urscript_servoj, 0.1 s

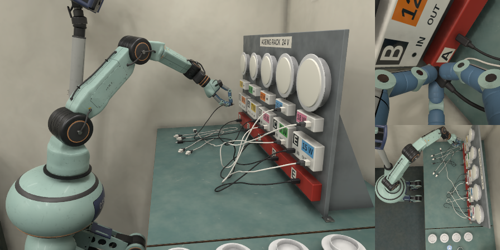R joints -43 34 72 -62 45 -99, 614 379 943, 73 -6 -68, -68 3 -73, 7, tips 0 -9 143, 11 5 144, -12 5 144. Torso joints 128. Base. Camera 323 -1001 1252, 5 96 -29, 100 -7 -4
servoj([-0.7443, 0.5849, 1.2613, -1.0741, 0.7862, -1.7334])
rq_move(243)
set_thumb([0.000, -0.009, 0.143])
set_index([0.011, 0.005, 0.144])
set_middle([-0.012, 0.005, 0.144])
set_torso([0.128])
set_base([0.000, 0.000, 0.0000])

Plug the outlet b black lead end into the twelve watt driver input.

servoj([-0.7294, 0.6302, 1.1842, -1.0797, 0.7918, -1.7257])
rq_move(247)
set_index([-0.011, 0.002, 0.131])
set_middle([0.010, 0.003, 0.132])
